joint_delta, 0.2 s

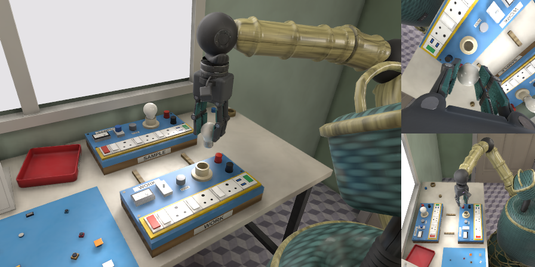R joints 135 21 91 105 -45 -95 -43, 477 98 159, 1 -1 -100, 77 64 0, 42. Torso joints 223. Camera -81 334 509, 80 -30 -52, -32 -94 5

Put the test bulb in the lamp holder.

R501482517516514516506498
